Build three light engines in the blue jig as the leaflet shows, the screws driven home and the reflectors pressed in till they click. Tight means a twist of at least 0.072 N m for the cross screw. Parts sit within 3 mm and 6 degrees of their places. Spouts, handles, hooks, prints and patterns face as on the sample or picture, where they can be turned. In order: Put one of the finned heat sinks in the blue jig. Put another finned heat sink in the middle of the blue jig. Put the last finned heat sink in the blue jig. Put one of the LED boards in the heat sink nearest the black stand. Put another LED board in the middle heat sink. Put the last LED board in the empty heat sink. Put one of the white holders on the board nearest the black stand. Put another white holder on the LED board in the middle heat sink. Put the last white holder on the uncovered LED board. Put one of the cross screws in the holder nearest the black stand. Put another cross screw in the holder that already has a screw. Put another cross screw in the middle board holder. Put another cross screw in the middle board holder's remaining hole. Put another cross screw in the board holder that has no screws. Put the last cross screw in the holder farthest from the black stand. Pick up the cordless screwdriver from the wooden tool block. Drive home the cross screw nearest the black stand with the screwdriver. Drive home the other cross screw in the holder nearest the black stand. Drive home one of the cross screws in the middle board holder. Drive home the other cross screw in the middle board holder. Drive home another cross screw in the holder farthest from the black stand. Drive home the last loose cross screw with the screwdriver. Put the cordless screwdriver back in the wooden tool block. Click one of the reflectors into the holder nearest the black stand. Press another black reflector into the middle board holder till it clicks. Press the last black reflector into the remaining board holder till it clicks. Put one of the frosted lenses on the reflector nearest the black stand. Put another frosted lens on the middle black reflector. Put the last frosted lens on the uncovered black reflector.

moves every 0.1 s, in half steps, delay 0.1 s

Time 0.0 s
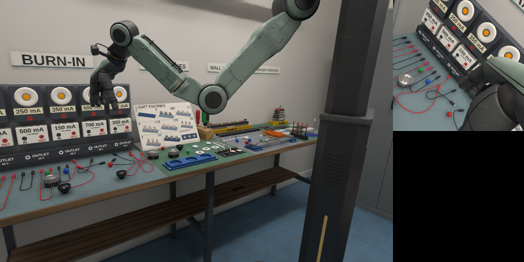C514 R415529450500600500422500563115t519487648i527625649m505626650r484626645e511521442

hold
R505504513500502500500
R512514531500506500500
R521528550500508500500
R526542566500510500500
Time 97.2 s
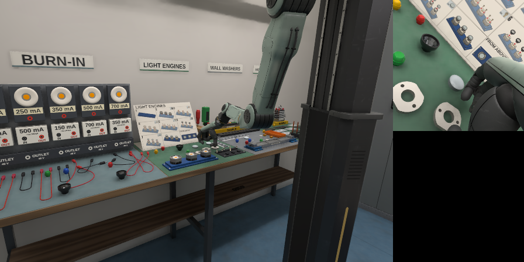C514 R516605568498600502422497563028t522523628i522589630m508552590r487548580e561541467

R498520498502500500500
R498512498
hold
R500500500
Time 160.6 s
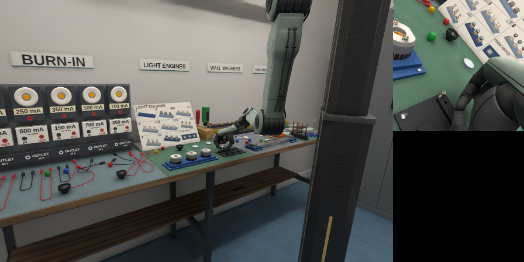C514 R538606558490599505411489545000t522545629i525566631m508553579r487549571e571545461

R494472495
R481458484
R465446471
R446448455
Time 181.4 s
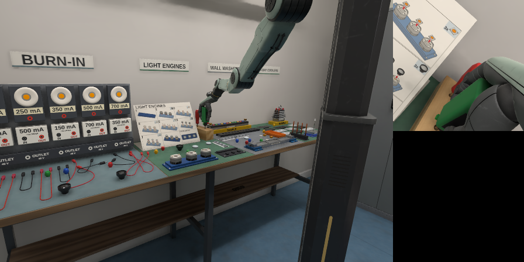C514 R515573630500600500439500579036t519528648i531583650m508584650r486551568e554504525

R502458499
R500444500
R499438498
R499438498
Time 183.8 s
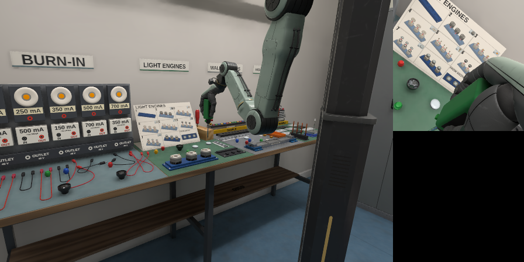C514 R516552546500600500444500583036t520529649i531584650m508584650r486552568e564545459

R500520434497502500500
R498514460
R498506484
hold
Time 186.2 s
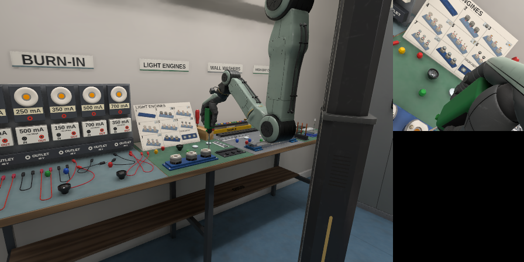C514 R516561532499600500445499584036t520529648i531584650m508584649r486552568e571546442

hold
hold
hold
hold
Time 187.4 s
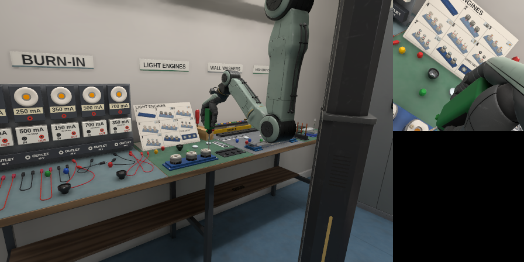C514 R516562532499600500445500584036t519529648i531583650m508584650r486552568e571546442

hold
R500512500
Rt507527493i498488497
hold
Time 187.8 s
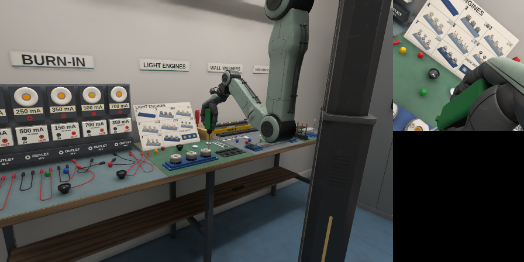C514 R516562531499600500445500583036t516528648i531582650m509585650r486552568e571546442

hold
R501512502t512528493i498491498
hold
R501514502t513528492m498486495
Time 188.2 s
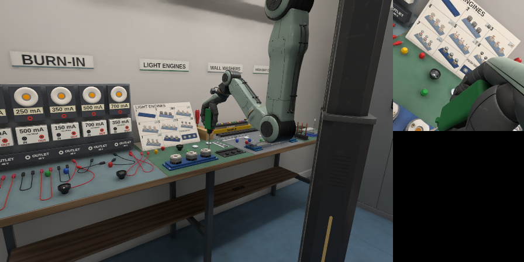C514 R516562531499600499444500583036t514528648i531580650m509585650r486552568e571546442

hold
Rt514528492i498491497
hold
R503514500
Rt515529493
hold
R501514502
R501510502502498499500t516529493
R501504502502482499500
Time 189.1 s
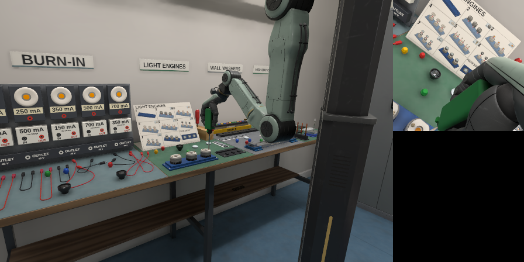C514 R516562531499600499443500582036t515527648i531580649m509585649r486552567e571546442

R500502500500472497500
R498502501500466500500
R497502500500464500500
R499502498500464500500i498486497m499487496
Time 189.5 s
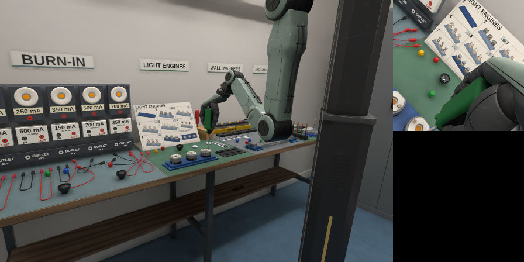C514 R517562532500600499425500566036t523529649i530584650m508584649r486552568e570546445

R497502500500470500500t506527492m499488496
R498500501500478500500t502527492
R500496500500488500500
R500490500t498526492m500490497
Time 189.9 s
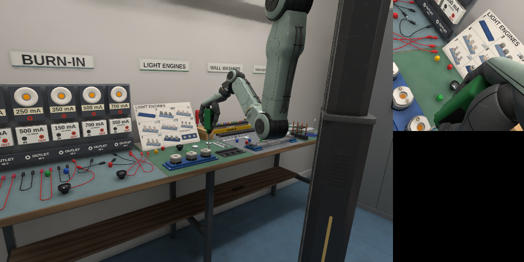C514 R516562532500600499413500549035t528529649i529585650m507582649r486552568e568546450

R499484498501504502500
R495478496501514502500
R490476492500524500500t498526493i500484496m500489496
R485480489500532500500
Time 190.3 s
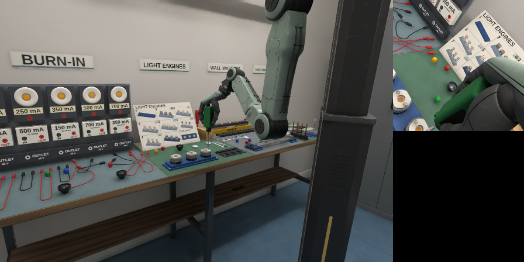C514 R516558531500600500416500554036t526529649i529585650m507583650r486552568e568546450

R481486487502534499500
R480490485502534499500t498526492
R480494485501534502500
R478500486501534502500
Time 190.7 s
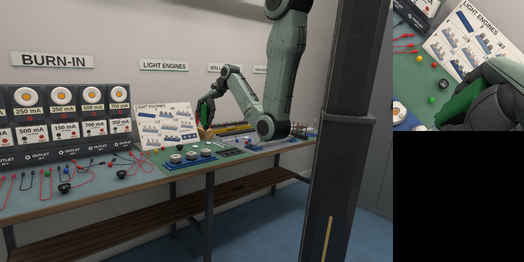C514 R511556528500600500433500574036t523529649i531584650m508583650r486552568e569546447

R483500490502526499500
R491500494500512500500
R499498498
R502498499
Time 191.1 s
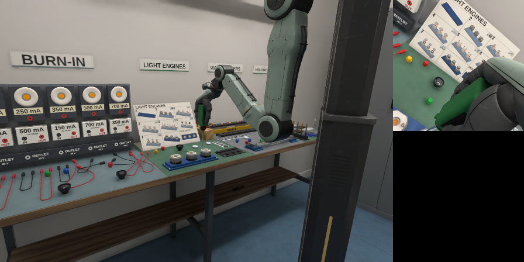C514 R508556526500600501445499584036t522528649i531584650m508583650r486552568e570546444

Rt499527492i499487497
hold
hold
R499500498
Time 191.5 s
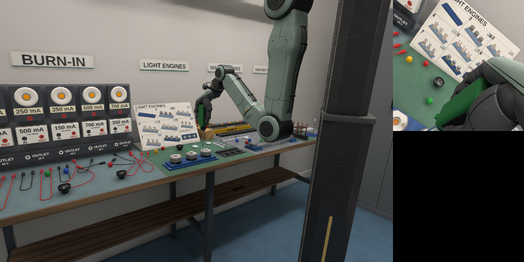C514 R508556526500600501445499583036t520529649i531584650m508584650r486552568e570546444

hold
R500500500
hold
hold
R503510500
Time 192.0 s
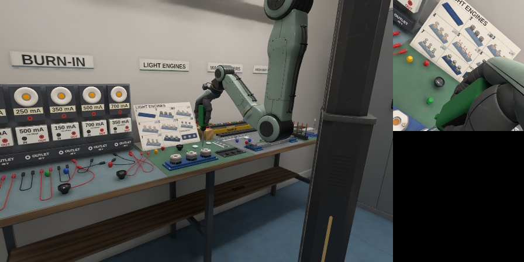C514 R508557526500600501445500583036t520529649i531584650m508584650r486552568e570546444

R504520502
R503520500
R500514500
R500512500
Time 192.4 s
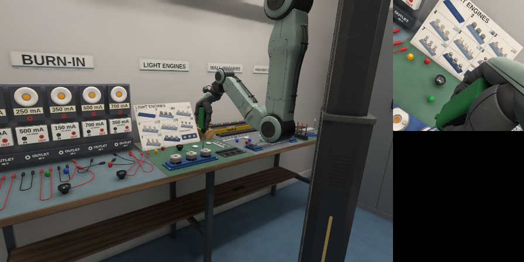C514 R509560526500600500445500583036t520529649i531584650m508584650r486552568e572546442

R502514499
R502516499499500498500
R500516500
R500516500
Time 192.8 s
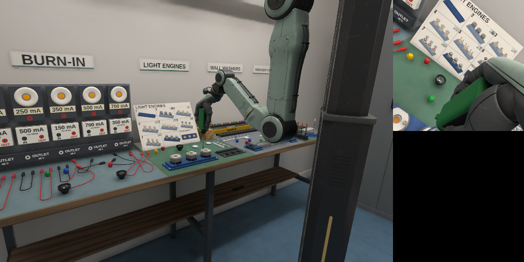C514 R509561527500600501445499583036t519529648i531584650m508584650r486552568e572546442

hold
hold
hold
hold
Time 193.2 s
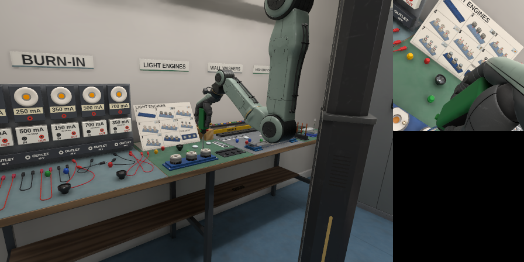C514 R509561527500600501445499583036t519529648i531584650m508585650r486552568e572546442

hold
hold
R500516497
hold
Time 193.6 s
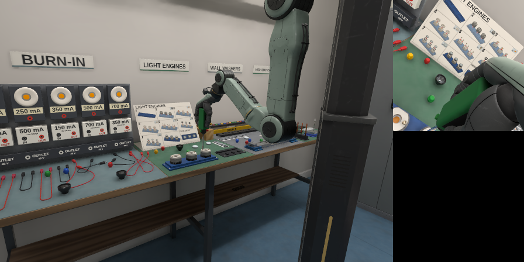C514 R509561527500600501445499583036t519529648i531584650m508585650r486552568e572546442

Rt502526493m500486495
hold
hold
hold
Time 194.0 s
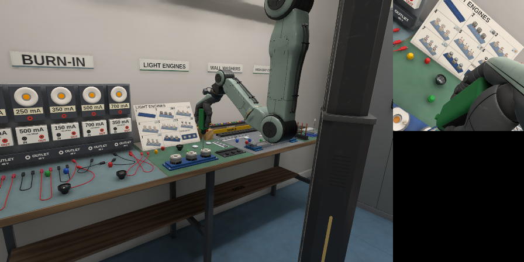C514 R509561527500600501445499583036t519529648i531583650m509585649r486552568e572546442

hold
hold
hold
hold
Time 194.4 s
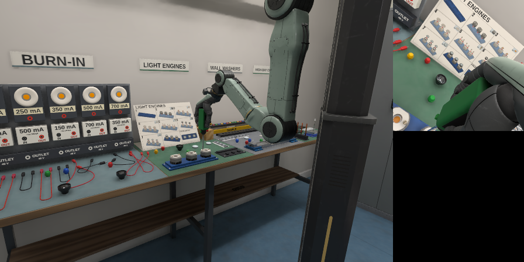C514 R509561527500600501445499583036t519529648i531583650m509585649r486552568e572546442

hold
hold
hold
hold
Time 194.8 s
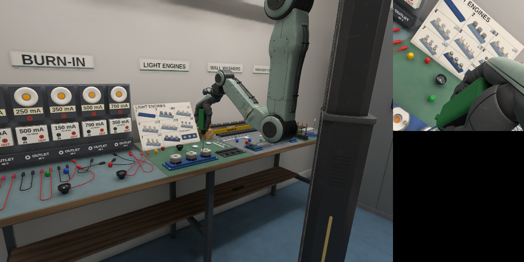C514 R509562527500600501445499583036t519529648i531583650m509585650r486552568e572546442

Rt504526493
R502512499
hold
hold
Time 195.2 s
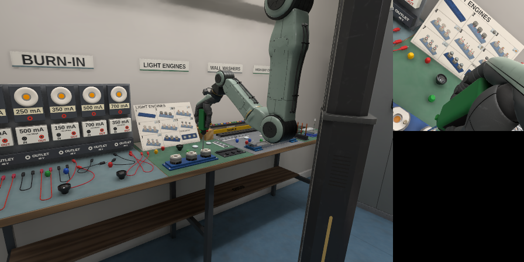C514 R509562527500600501445499583036t518529648i531583650m509585649r486552568e572546441

hold
hold
Rt507527493m498485495
hold
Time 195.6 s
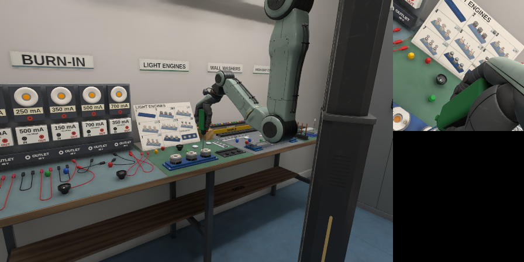C514 R509562526500600501444499583036t517529648i531582650m509585649r486552568e572546441

R504512502t511528493i498492498
hold
Rt512528493
hold
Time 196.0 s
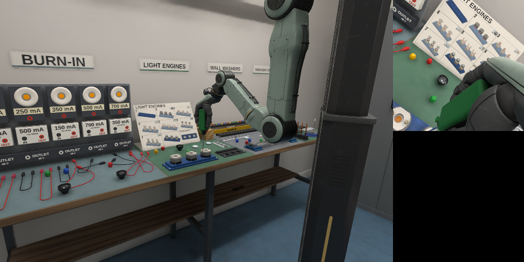C514 R509562526499600500443499582036t514528648i531581649m509585649r486552568e572546441

Rt513528492
R504510502500504497500
R503506500500490497500t514528492i498491498
R501502502500476497500
R501500502500468497500
R501502502499466498500
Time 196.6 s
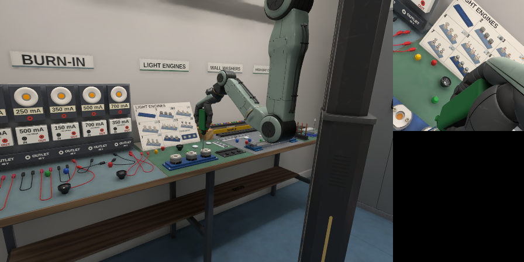C514 R509562526500600501435499576036t517528648i531582650m508585649r486552568e571546442

R500502500499464498500
R497500500500466500500i499487497
R499498498500474500500
R500496500500484500500t502527493m499489496
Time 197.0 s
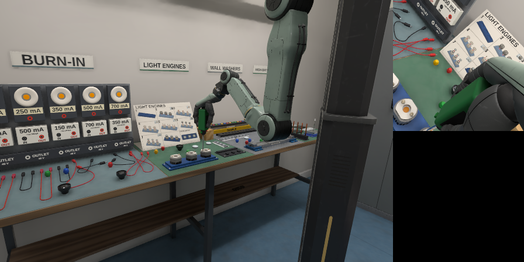C514 R509562527500600501416500554036t525528648i530584650m508583649r486552568e569546446

R500492500500492500500
R500486500499500498500t499527492
R495478496499510498500
R487474492500520500500
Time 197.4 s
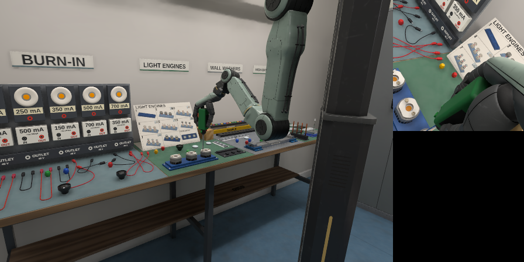C514 R509560527500600501412500548036t525528649i530584650m507582649r486552568e568546448

R478476486500528500500t499527492m500489496
R472482481502534499500
R468488479502536499500
R468494479502536499500t499527493
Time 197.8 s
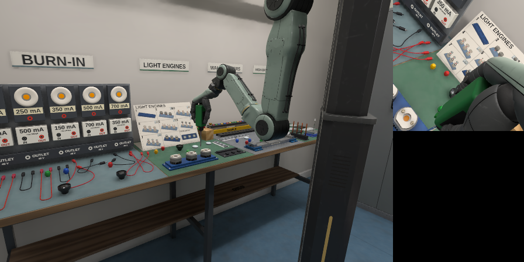C514 R504556524501600501424501565036t524529649i530584650m507583649r486552568e568546447

R471500479502534499500
R473502482501530502500
R483502490501518502500t499527492
R495500496500506500500
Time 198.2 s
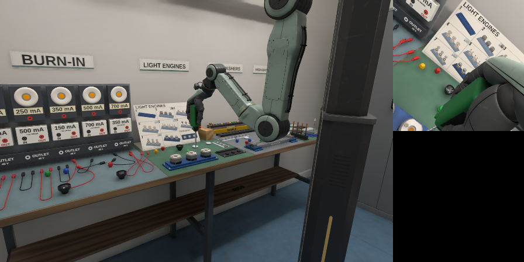C514 R498556520502600501443500582036t522528649i531584650m507583649r486552568e568546446

hold
R499498498
R499498498
R500500497
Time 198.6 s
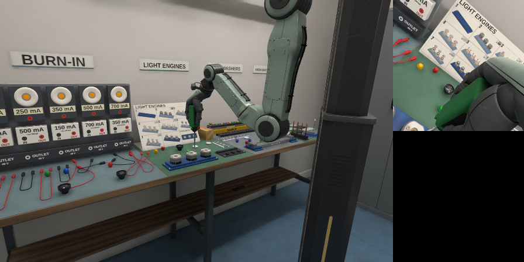C514 R497556519502600501445500584036t521529649i531584650m507584650r486552568e568546446

R500510497
R501520494
R500522497
R502516499
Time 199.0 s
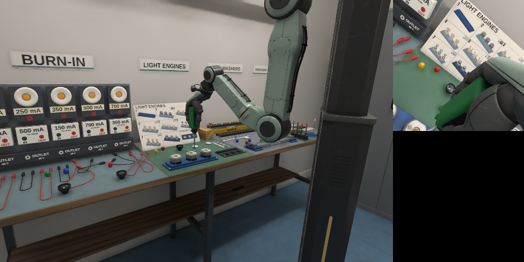C514 R497559518502600501445500584036t521529649i531584650m507584650r486552568e570546445

R502514499
R500514500t499527492i499487497
R500516500
hold
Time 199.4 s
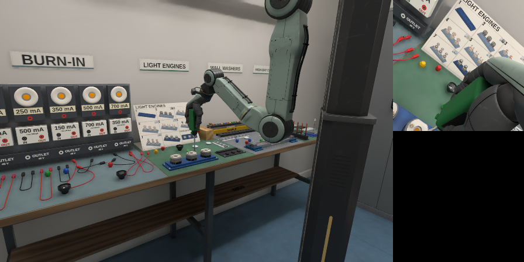C514 R497561518501600502445499583036t520529649i531584650m507584649r486552568e571546444

R502516499
hold
hold
R500516497t503526493i499488497m500485495
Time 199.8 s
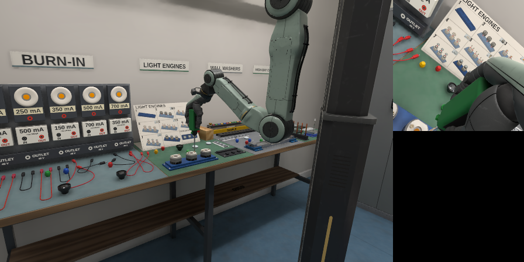C514 R497561518501600502445499583036t517529648i531583650m507585650r486552568e571546443

hold
hold
hold
hold
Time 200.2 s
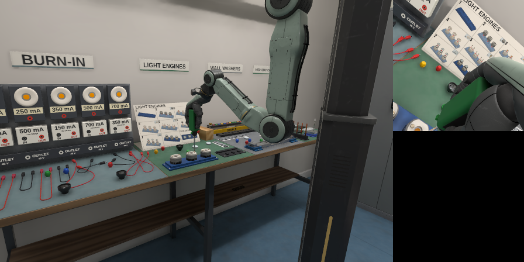C514 R497561518501600502445499583036t518529648i531583650m508585649r486552568e571546443

hold
Rt504526492
hold
hold
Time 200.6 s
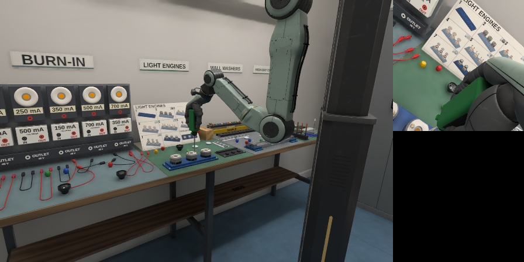C514 R497561518501600502445499583036t518529648i531583650m508585649r486552568e571546443

hold
hold
R502512499
hold
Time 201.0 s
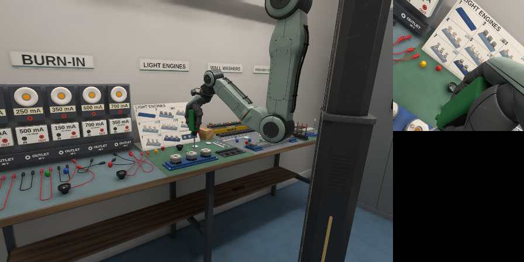C514 R497562518501600502445499583036t519529648i531583650m508584649r486552568e571546443

hold
R502512499
hold
hold
